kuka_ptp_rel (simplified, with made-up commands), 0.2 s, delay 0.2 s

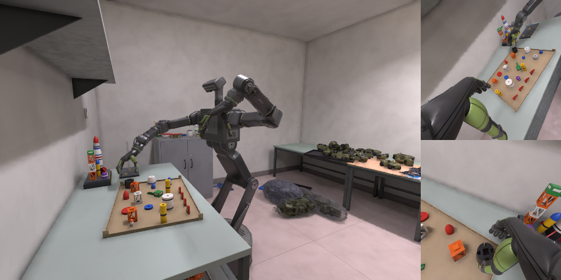R joints 78 24 -93 67 57 -41 76, 668 -61 100, 6 41 -91, 99 -15 -1, 66, tips 15 6 124, 21 87 126, 4 87 125, -12 88 122, -28 89 109. L joints 104 80 -75 74 111 -90 -40, 443 497 366, 1 -1 -100, -76 65 -1, 96, tips 15 12 123, 21 -106 124, 4 -106 125, -13 -107 122, -28 -104 102. Torso joints 443. Base. Camera 932 1115 459, -59 -79 -15, -80 60 0

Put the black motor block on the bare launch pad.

R: PTP_REL {A1 -0.71, A2 -0.12, A3 0.02, A4 -0.78, A5 -0.15, A6 0.78, A7 -0.38}
R: GRIP(66.2)
L: PTP_REL {A1 -0.01, A2 -0.18, A3 0.00, A4 0.09, A5 -0.09, A6 0.08, A7 0.22}
